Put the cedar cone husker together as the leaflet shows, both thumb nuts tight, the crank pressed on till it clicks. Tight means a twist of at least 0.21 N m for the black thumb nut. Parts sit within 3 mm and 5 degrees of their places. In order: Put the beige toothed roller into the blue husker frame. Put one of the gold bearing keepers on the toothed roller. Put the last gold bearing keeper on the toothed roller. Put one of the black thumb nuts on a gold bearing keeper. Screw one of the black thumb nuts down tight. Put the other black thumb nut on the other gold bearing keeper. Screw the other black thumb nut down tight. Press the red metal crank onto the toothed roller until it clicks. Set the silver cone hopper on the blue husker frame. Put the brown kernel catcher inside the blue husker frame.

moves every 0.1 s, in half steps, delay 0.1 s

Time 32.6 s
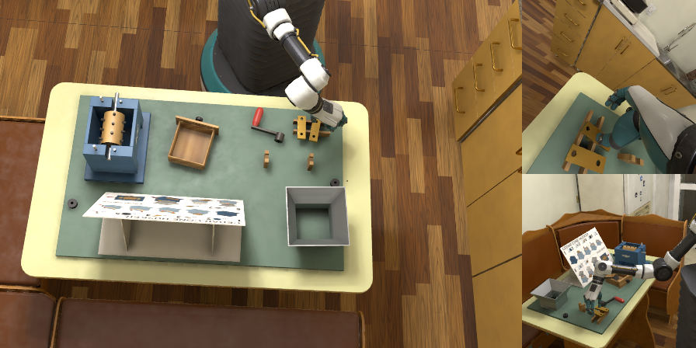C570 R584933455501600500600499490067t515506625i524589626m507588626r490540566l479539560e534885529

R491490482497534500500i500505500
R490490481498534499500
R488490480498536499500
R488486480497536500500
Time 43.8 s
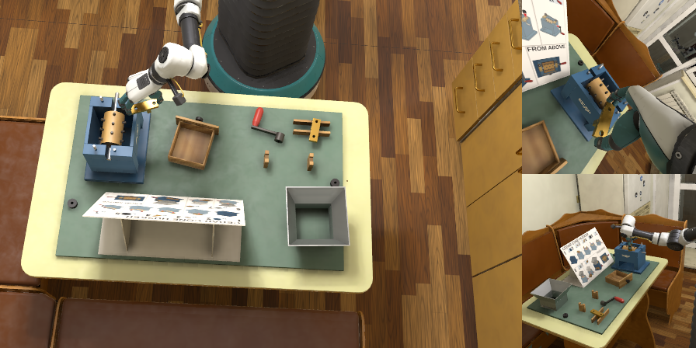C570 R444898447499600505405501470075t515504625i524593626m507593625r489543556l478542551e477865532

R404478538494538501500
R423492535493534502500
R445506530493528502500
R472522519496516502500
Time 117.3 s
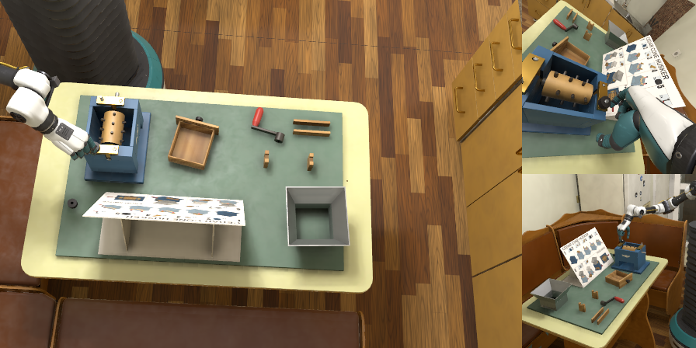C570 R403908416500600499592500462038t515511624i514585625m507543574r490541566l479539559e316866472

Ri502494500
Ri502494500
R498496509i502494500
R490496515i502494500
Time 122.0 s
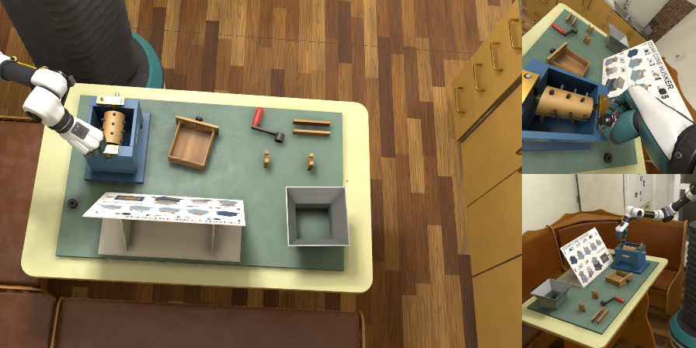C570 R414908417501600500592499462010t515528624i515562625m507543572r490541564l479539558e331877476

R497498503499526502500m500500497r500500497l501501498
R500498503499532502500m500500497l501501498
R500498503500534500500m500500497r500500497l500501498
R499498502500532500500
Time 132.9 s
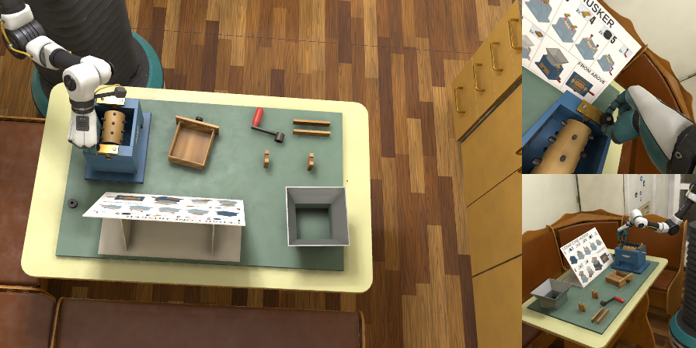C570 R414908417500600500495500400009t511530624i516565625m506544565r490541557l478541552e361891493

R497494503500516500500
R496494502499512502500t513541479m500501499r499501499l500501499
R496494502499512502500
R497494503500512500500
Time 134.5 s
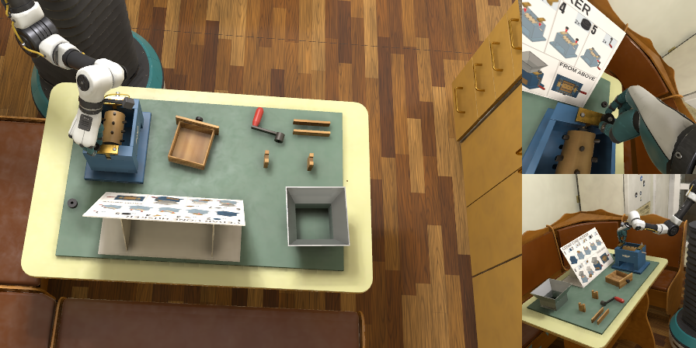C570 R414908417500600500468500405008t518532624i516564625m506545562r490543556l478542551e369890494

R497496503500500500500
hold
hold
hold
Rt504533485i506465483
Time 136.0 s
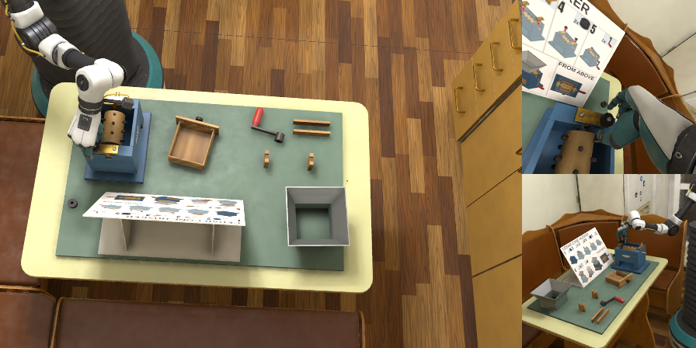C570 R414908417500600500468500405030t516516624i515578626m506545570r490540563l478540556e369889494

R499482504500502500500r500500502
R496464505
R497452497500494500500m500500501r500500501l501500501
R498452490502484501500l501500501
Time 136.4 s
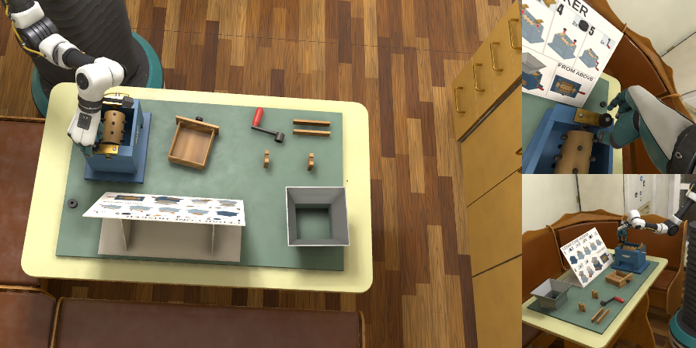C570 R414905417500600500467500405028t515517624i515576626m506544574r490540565l478540558e370889494

R496460479502474501500
R494468469503466500500l500500501
R492478460503462500500
R490490456502462501500
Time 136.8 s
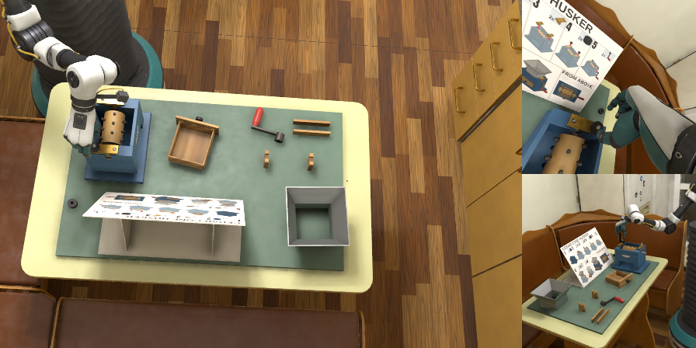C570 R413897412500600501486501401028t515517624i515576626m506544574r490540566l479540559e365885486

R485504455502462501500
R483516455502462501500
R478528457502462501500
R477538461502462501500
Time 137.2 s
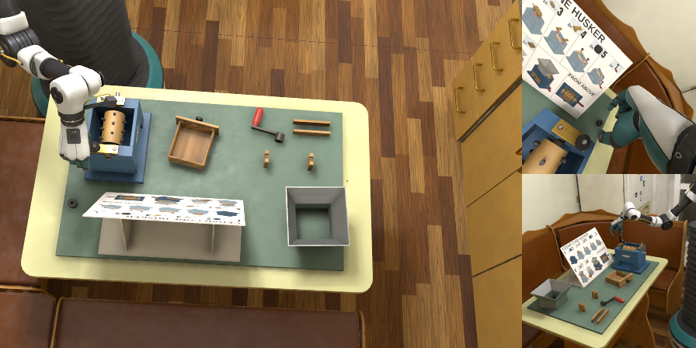C570 R411898403498600503510503401028t515517624i515576626m506544574r490540566l478540559e358882480

R475548464500462500500
R471554466501462498500
R466562469501462498500
R463566473500462497500
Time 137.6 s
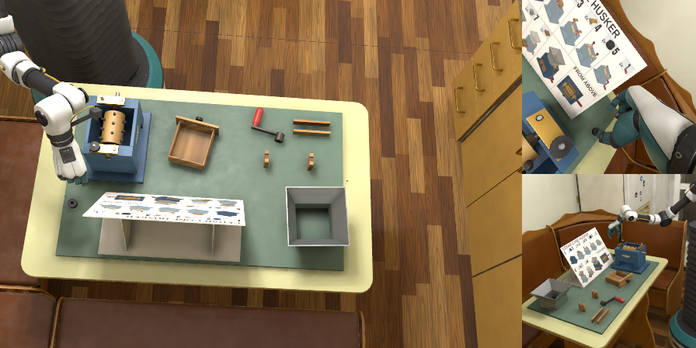C570 R405909394496600504539505408028t515517624i515576626m506544574r490540566l478540559e346879475

R461568478500462497500
R458572482500462497500
R460570486498464496500
R463566488498468496500
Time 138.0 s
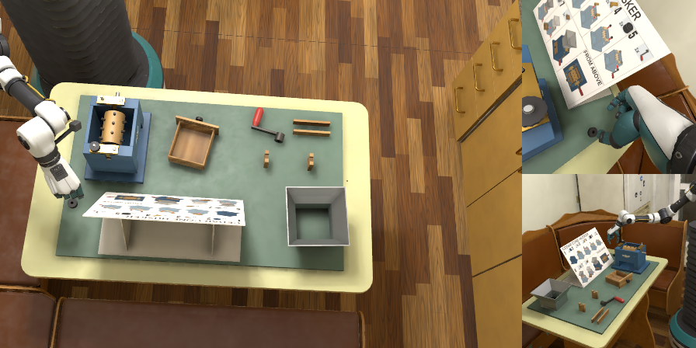C570 R398922390497600503560505420028t515517624i515576626m506544574r490540566l478540559e340877474

R468554495495470496500
R476542498495474496500
R483542502497482497500
R492544504498490499500
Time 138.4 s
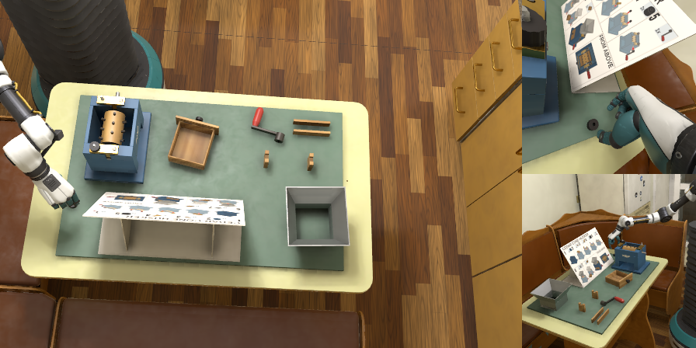C570 R392934388499600501575501434028t515517624i515576626m506544574r490540566l478540559e337876473

R498532506
R500512503
hold
hold
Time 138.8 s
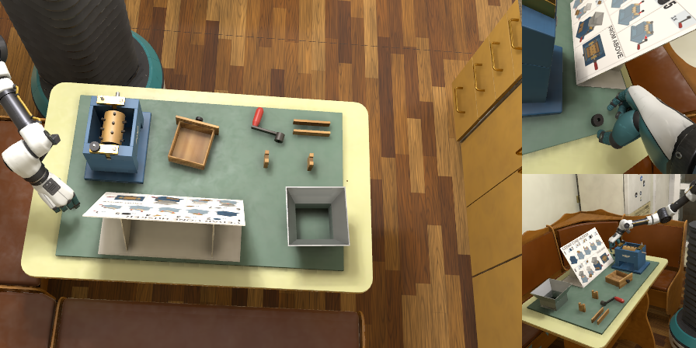C570 R391941388499600500578501438028t515517624i515576626m506544574r490540566l478540559e340876474

hold
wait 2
R505508504501498498500
R510522503
R509528502500498497500
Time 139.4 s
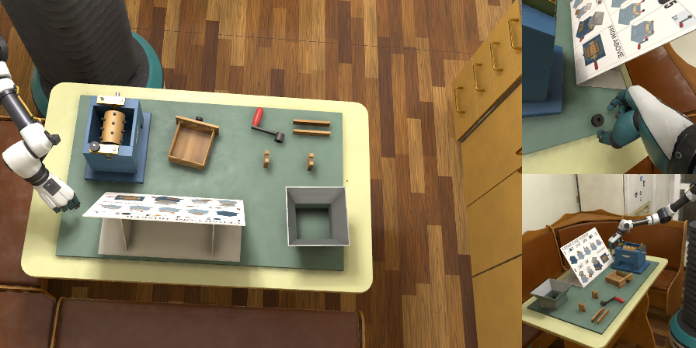C570 R391942388500600500578501438028t515517624i515576626m506544574r490540566l478540559e341876473

R504526501
R499522502
R499520504
R499508504499500502500
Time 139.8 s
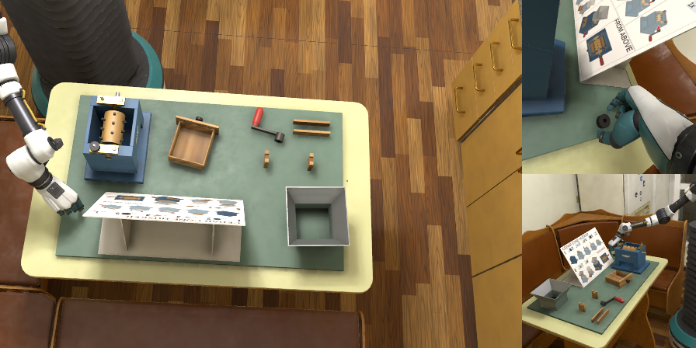C570 R392949388501600501579500439028t515517624i515576626m506544574r490540566l478540559e346876473

hold
R499498504
hold
hold
hold
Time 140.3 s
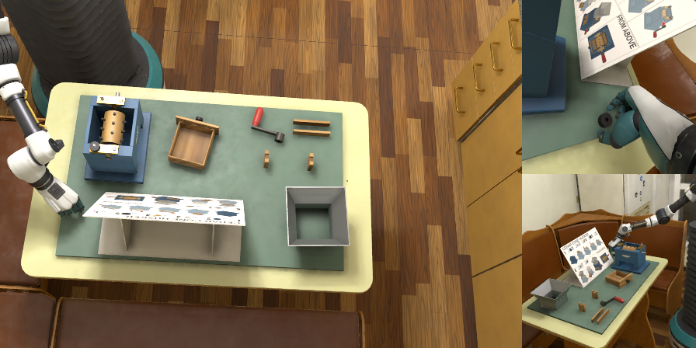C570 R392950387500600500579500439028t515517624i515576626m506544574r490540566l478540559e348876473

hold
hold
Rt500505500i500494500
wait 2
Rt499504500i500493499
Ri500493499
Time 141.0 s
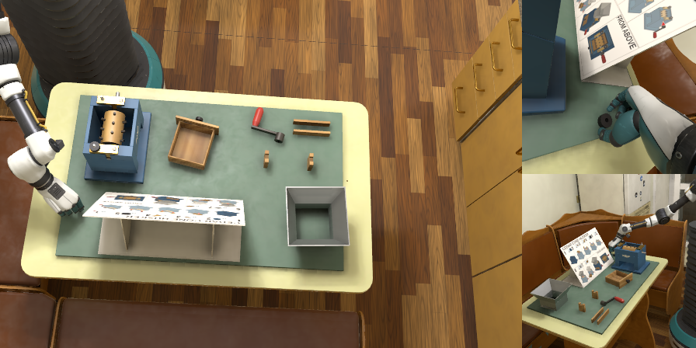C570 R392950387501600500579499439022t515522624i515574626m506544574r490540566l478540559e348876473

Rt500503500
Rt500504500i500495500
Ri500496500
Rt500504500i501495500
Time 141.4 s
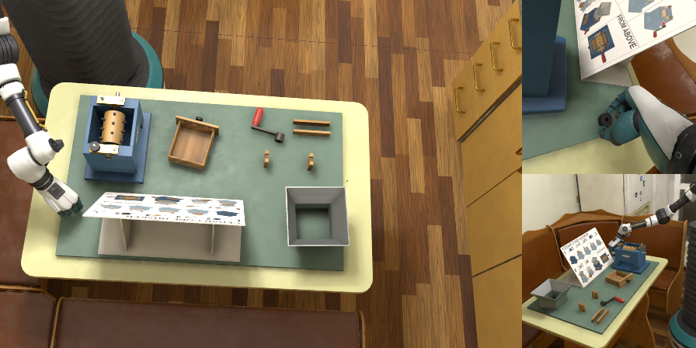C570 R392950387500600500579500439016t515525624i515568625m506544574r490540566l478540559e348876473

Rt500504500i501494500
Rt500504500
Rt500501499i500497499
Rt501506499i501493498m500500499r500500499l501500499
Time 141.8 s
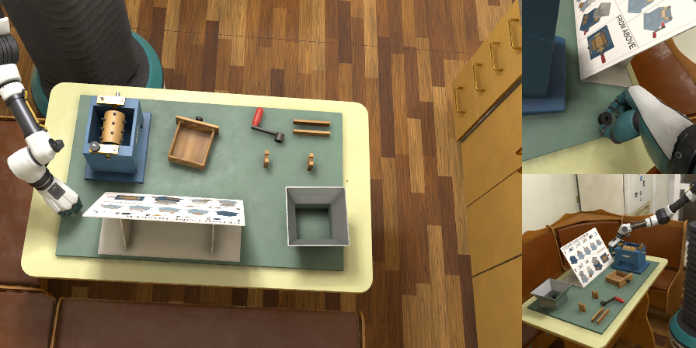C570 R392950387500600500579500439012t515528625i515566626m506544574r490540566l478540559e348876473

Rt501511497i502488496m500500497r500500497l500500497
R499494504t501513497i502486496l501500497
R498488506m500500497r500500497
R499480504m500500497r500500497l501501498
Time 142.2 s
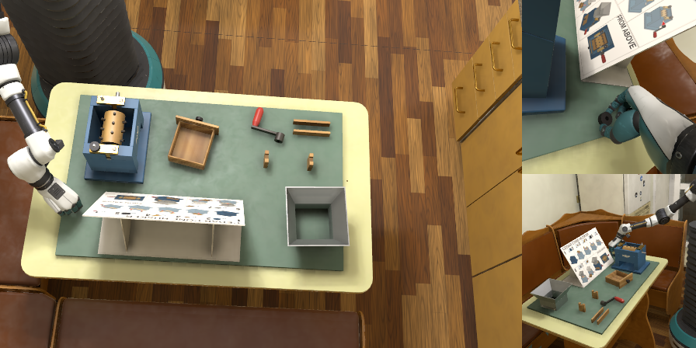C570 R392950388500600500579500439010t515529624i515565625m507544572r490540563l479540557e348876473

R500476503m500500497l500500498
R500476503m500500497r500500497l500500498
Rm500500497l500500498
Rm500500497r500501497l500501498
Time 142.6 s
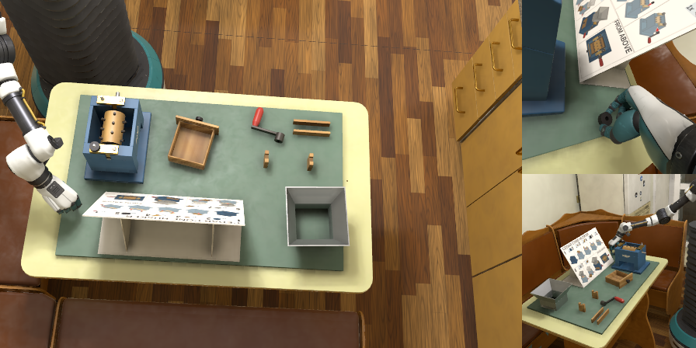C570 R392947388500600500579500439010t515529624i515564625m507544568r490540560l479540554e345877473

hold
Rm500500497r500501498l500501498
hold
hold
R515470510501492498500m500501499r500501499
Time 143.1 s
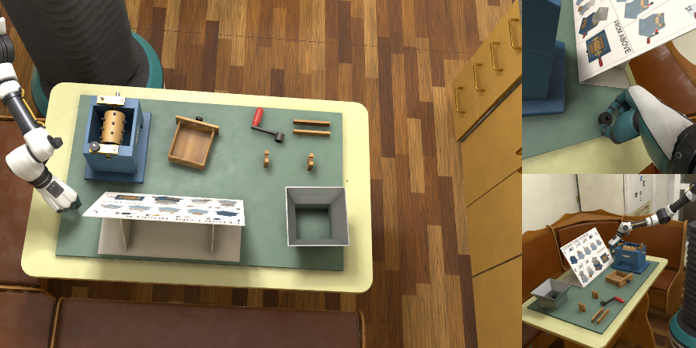C570 R392947388500600500579500439011t515529624i515564625m507544564r490541557l478541551e344877473

R533442516501484496500
R544418522501478496500
R549412529501474496500r499502499
R553404533498472496500
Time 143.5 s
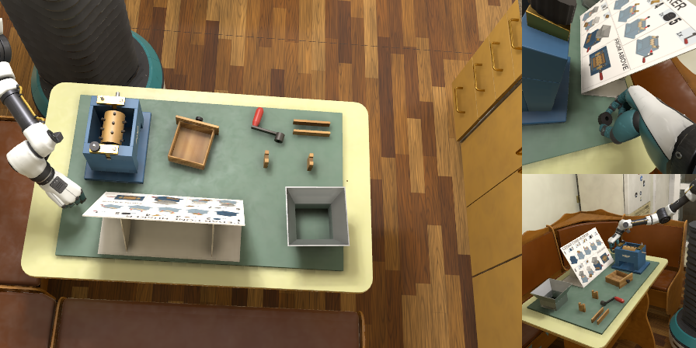C570 R397938390502600501584499446011t515529624i515564625m507545563r490542556l478541551e342876473

R558404537498472496500
R562402538497470495500
R567402539495468493500
R564406544495468493500
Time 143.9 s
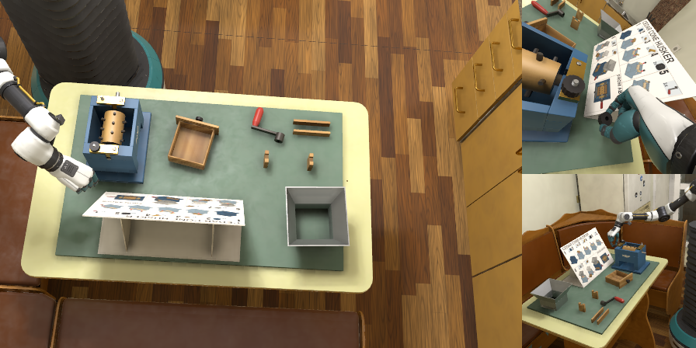C570 R409919396505600500593495464011t515529624i515564625m507545563r490543556l478541551e341873471

R561410555495466493500
R551420570494464495500
R540432581495462496500
R524448594497460500500
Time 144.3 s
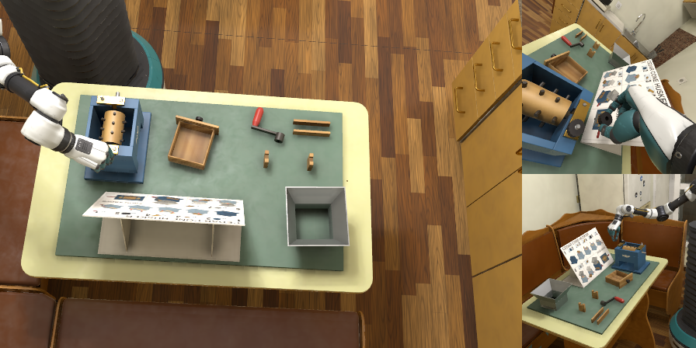C570 R421902407509600497599490487011t515529624i515564625m507545563r490543556l478541551e343872470

R509462600500458503500
R497476606501458506500
R488482604502458507500
R481486600501460508500
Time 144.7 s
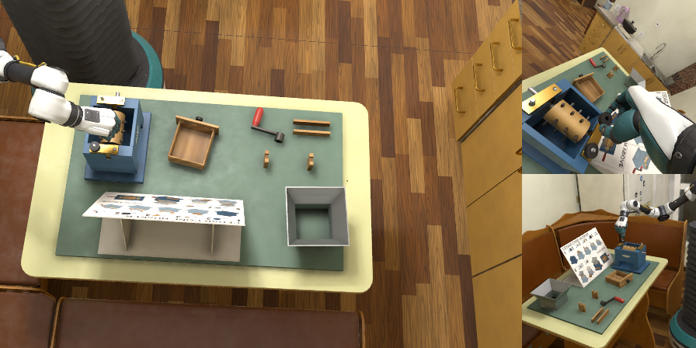C570 R424894426509600497598492516011t515529624i515564625m507545563r490543556l478541551e340873470

R476490596501460508500
R474496589501460508500
R473504581501462508500
R474510567501464508500
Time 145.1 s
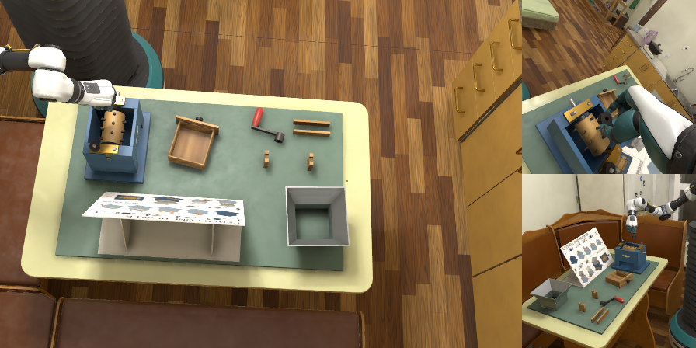C570 R419892447503600498589498545011t515529624i515564625m507545563r490543556l478541551e333873472

R480518550501470508500
R489528530501482506500
R497534513
R500524503
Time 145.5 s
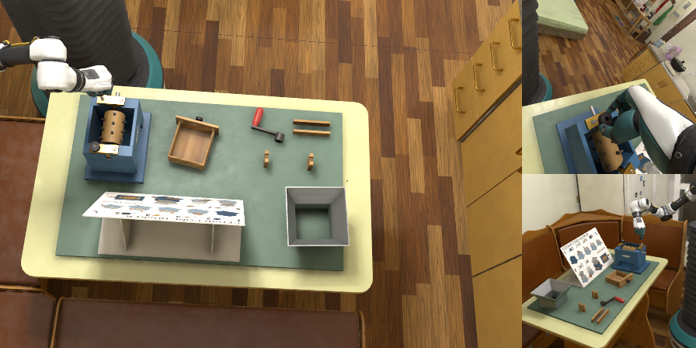C570 R415897455499600498580502560011t515529624i515564625m507545563r490543556l478541551e333876474

hold
hold
R500496503
hold
hold
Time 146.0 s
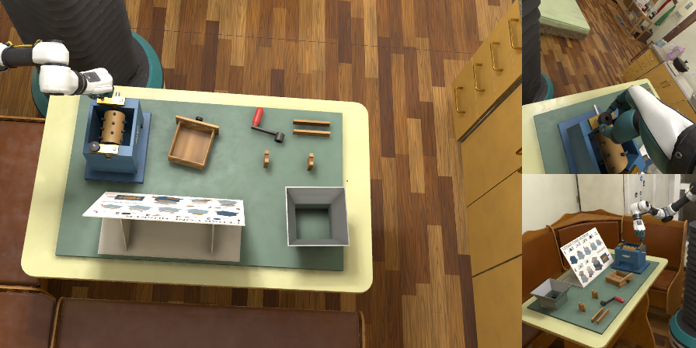C570 R415899455499600499580502560011t515529624i515564625m507545563r490543556l478541551e333877475

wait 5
R502498501
hold
hold
hold
R500498503
R499502504499498502500
R499504504500498503500
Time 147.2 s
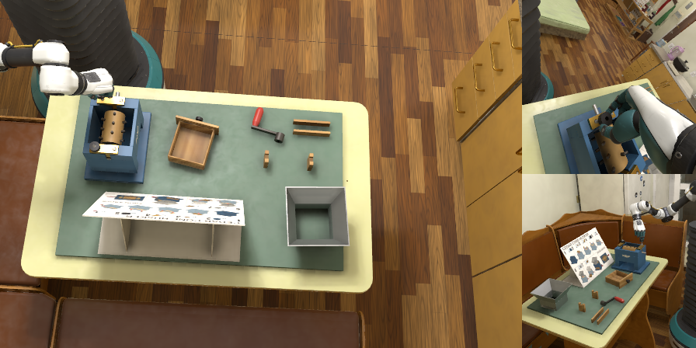C570 R415900455499600499580502560011t515529624i515564625m507545563r490543556l478541551e333877475

R500504503
R502504501
R500504503
R500506503
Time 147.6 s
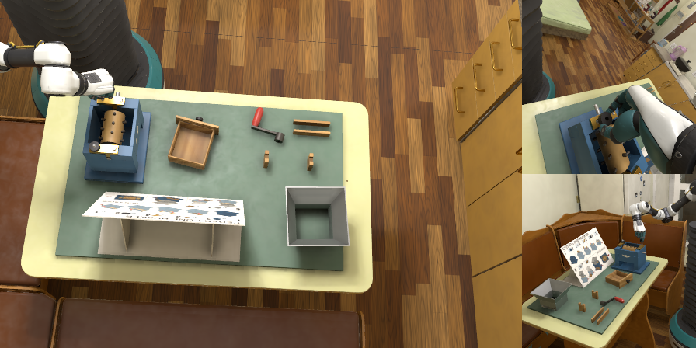C570 R415901455498600499579503561011t515529624i515564625m507545563r490543556l478541551e334878476

R500506503t501513496i502488497
R500508503
R500508503
R500508503
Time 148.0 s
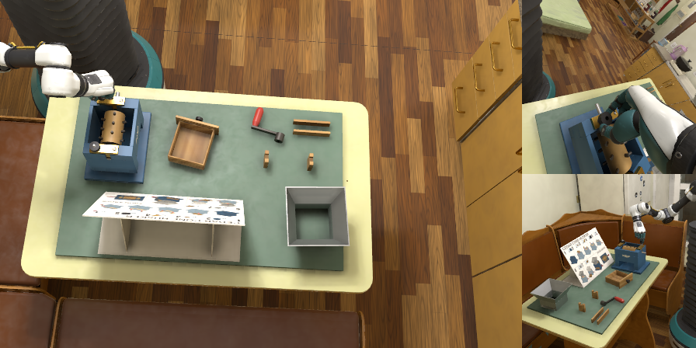C570 R415903455497600499579503561011t515529624i515565626m507545563r490543556l478541551e334879477

R500508503
R500508503
R500508503
R502508501
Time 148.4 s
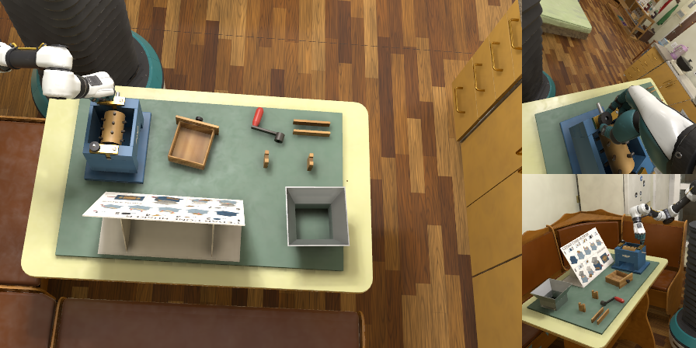C570 R415905455498600499579503561011t515529624i515565626m507545563r490543556l478541551e334880478

R500508500
R500506503
R500496503
hold
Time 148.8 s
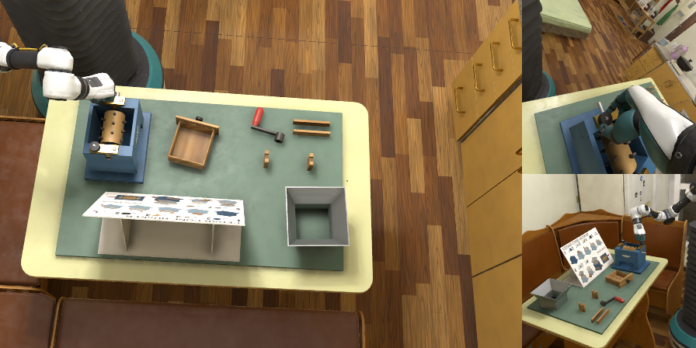C570 R415907455498600499579502561011t515529624i515564625m507545563r490543556l478541551e335880478

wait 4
Rt501509498i501492498
Rt500502500i500498500
Rt500498500i500502500
Rt500497500i500504500
Rt500494500i500507500m500500501r500499501l500500501
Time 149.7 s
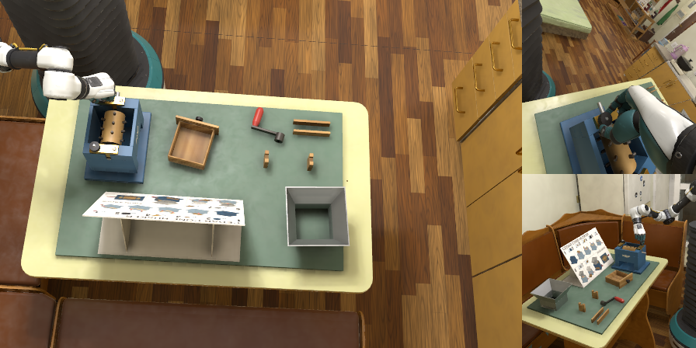C570 R415906455498600499579502561013t515527624i515566626m507545563r490543556l478541551e335880478

Rt500484500i500516500m500499505r500498504l500500503
Rt500487500m500499506r500499503l500499503
Rm499500506r500499506l501498505
Rm499500506l501499503
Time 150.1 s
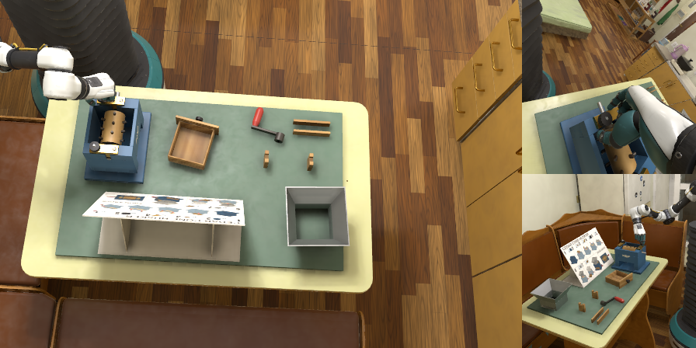C570 R415906455498600499579503561033t515514624i515580626m507544567r490542559l478541553e335880478

Rt500499500m500500505r500500504l500500503
R499498502r500500502l500500502
R494498498500500497500r500500502
R487496494501500496500l501500501
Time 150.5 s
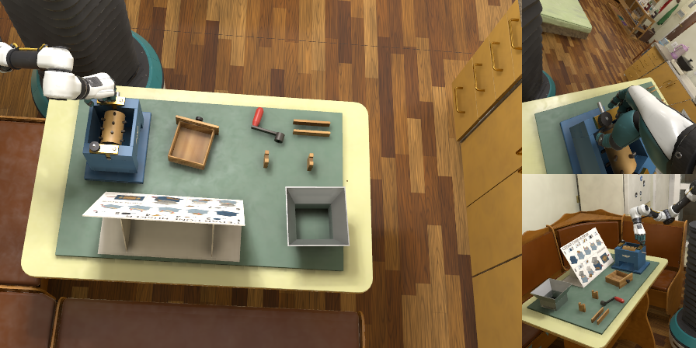C570 R415906455498600499579503561037t515511624i515583626m506544574r490541564l478540558e334880478

R482496491501500496500r500499501l501500501
R483496486r500499501
R488498483l500499501
R495496481
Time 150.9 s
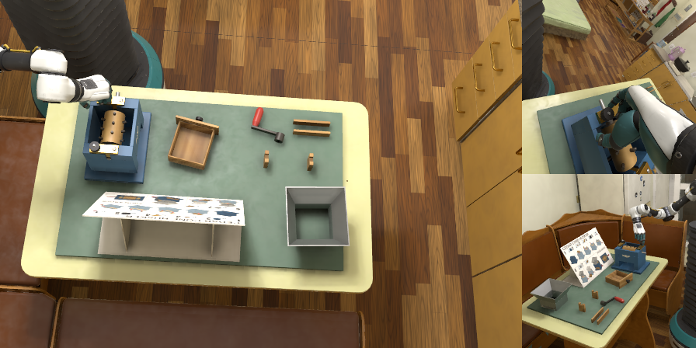C570 R412906453500600499579500561037t515511624i515583626m507544574r490540566l479540559e328875475

R498496480i500498500
R495498481i499495500
R491498482
R486498486i500492500
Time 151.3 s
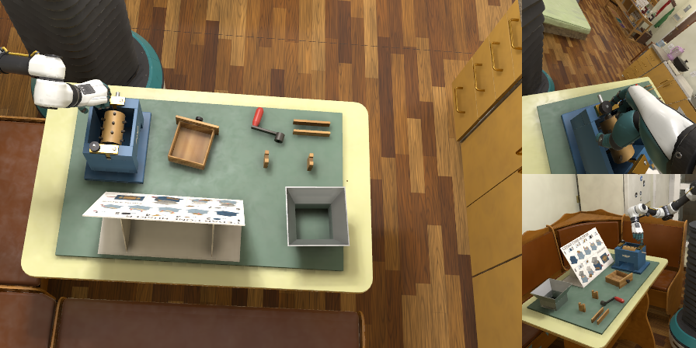C570 R411906449500600500579500561039t515511624i515587625m507544574r490540566l478539560e329874474

R482498493
R480498499i502491500
R479498506i503490500
R477498512i504490500
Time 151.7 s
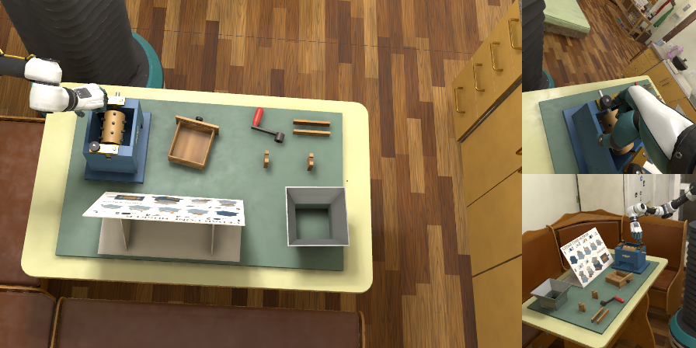C570 R409906446500600499580500560039t515511624i512586625m507544574r490540566l478539560e324870472

R479498519i504491500
R483498525
R491500526i502503501
R500500526i501506501
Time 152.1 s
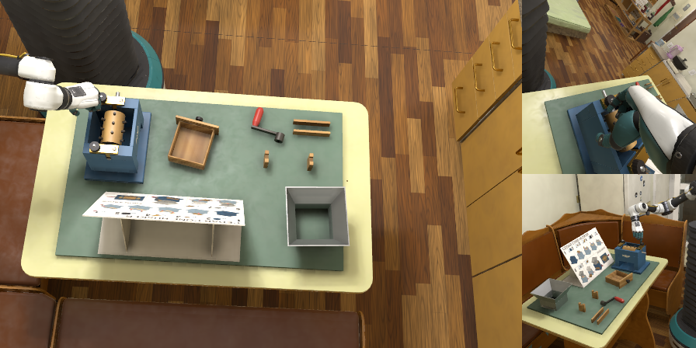C570 R405906448500600499580500560032t515511624i516573625m507544574r490540566l478539560e320867471

R505500522i501509501
R510500519i500511501
R517500517i499513501
R521500512i498515500
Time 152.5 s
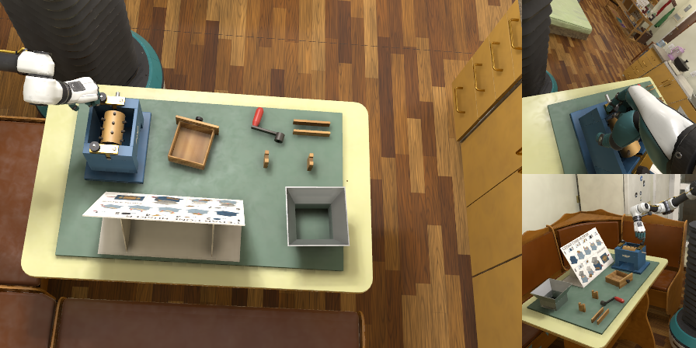C570 R405906452500600499579500561032t515511624i518572625m507544574r490540566l478539560e318867472

R525498507i498515500
R526498500i498513499
R525498492
R519498490i497503499
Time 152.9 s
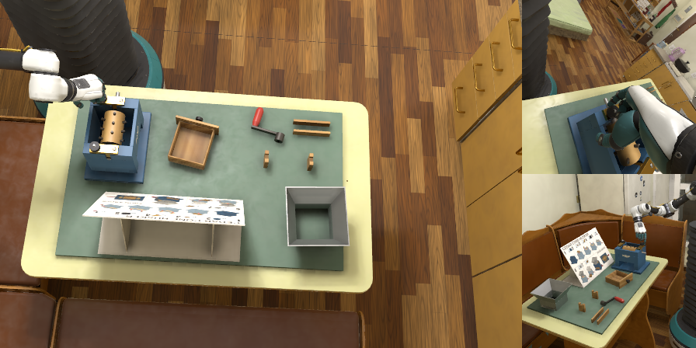C570 R408906454500600499579500561039t515511624i517588626m507544574r490540566l478539560e323872474

R513498487i498495500
R506498487i499493501
R501496486i500494501
R497496485i501494500
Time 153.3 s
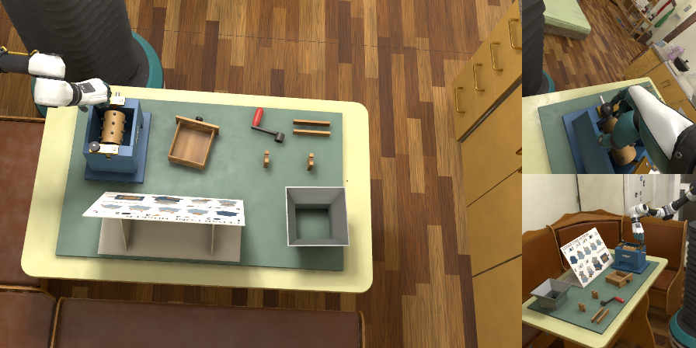C570 R411907451500600500579500561039t515511624i514587625m507544574r490540566l478539560e328875475

R493498487i501493500
R486498489i501492500
R481498492i501491500
R478498498i501490500
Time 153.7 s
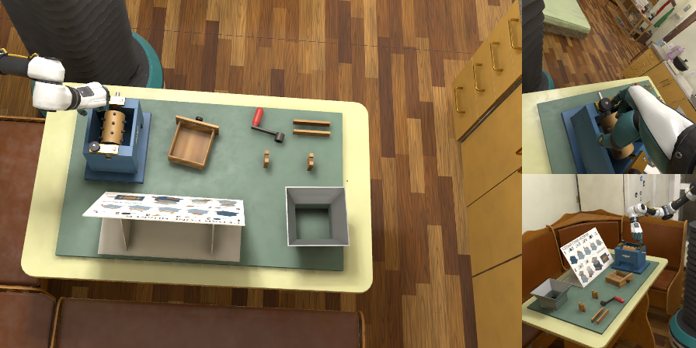C570 R411907448500600500580500561039t515511624i514587625m507544574r490540566l478539560e328873473

R478498505i503490500
R477498512i504490500
R479498519
R484498526i503499501
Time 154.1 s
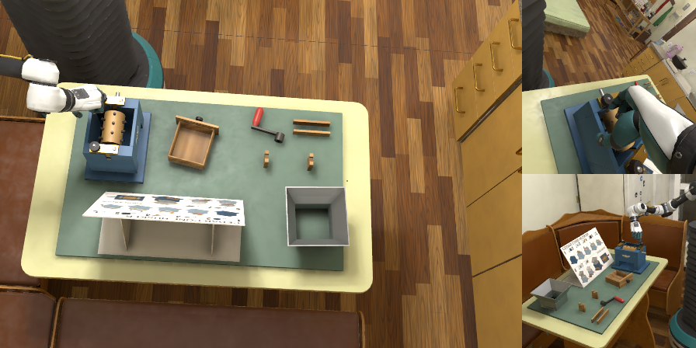C570 R407907446500600499580500560034t515511624i514577625m507544574r490540566l478539560e323869472

R493498525i502504501
R501500524i501507501
R505500522i500509501
R511500522i500511501
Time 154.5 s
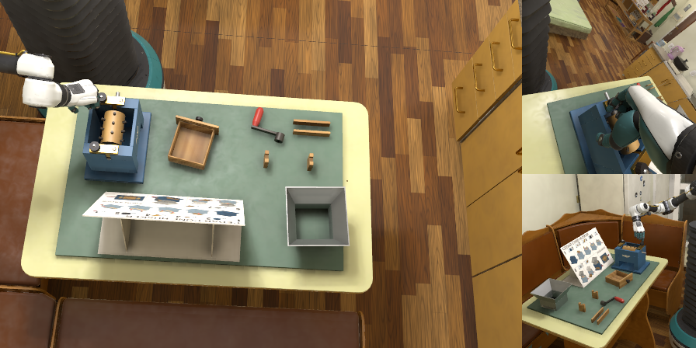C570 R405907450500600499580500560032t515511624i517572625m507544574r490540566l478539560e319867472

R517500517i499513500
R523498513i498514500
R525498507i498514500
R526498500i498512499
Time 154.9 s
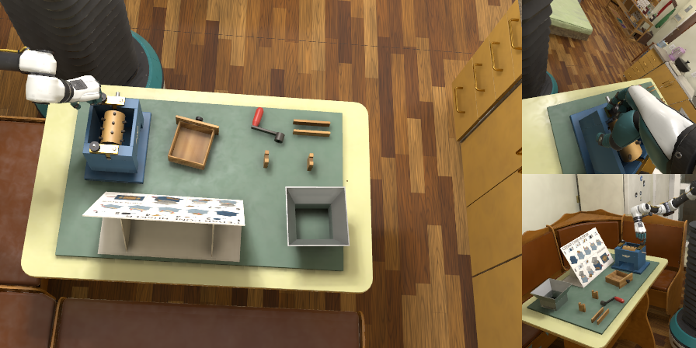C570 R406907454500600500579500561034t515511624i518578626m507544574r490540566l478539560e320870473

R523498493i498507499
R519498490i497502499
R512498489i498495500
R506498487i499493500
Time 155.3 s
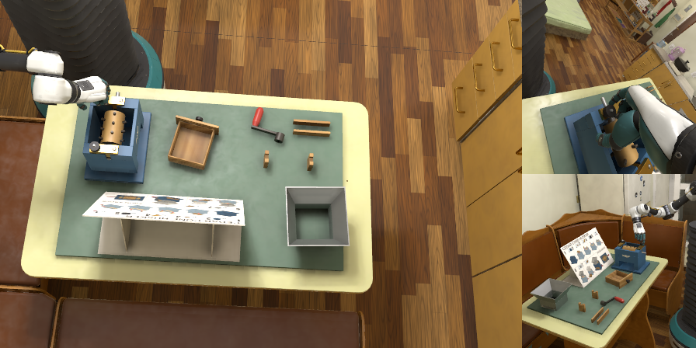C570 R411907452500600500579500561041t515511624i515590625m507544574r490540566l478539560e326874475

R501496486
R497496485i501494501
R491496485
R487498487i501492501
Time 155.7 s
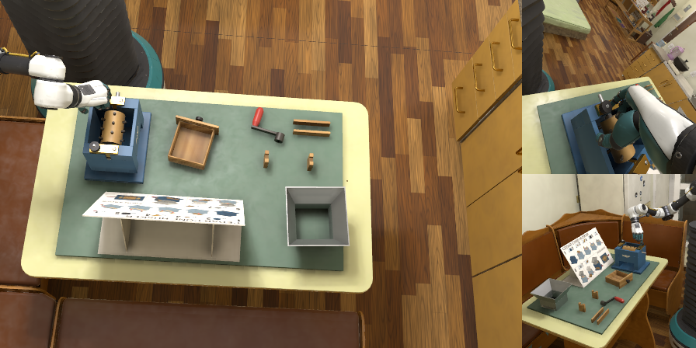C570 R411907449500600500579500561039t515511624i514587625m507544574r490540566l478539560e329875474

R482498491i501491500
R478498498i502490500
R476498504i503489500
R477498512i504490500
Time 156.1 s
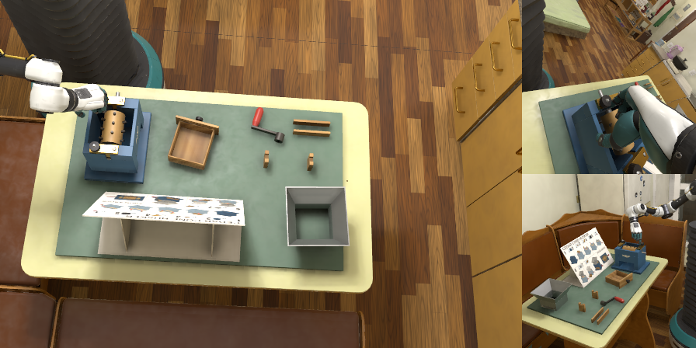C570 R409907447500600499580500560039t515511624i513586625m507544574r490540566l478539560e326872473

R478500521i504492500
R484500526
R493500525i502503501
R501498524i501506501
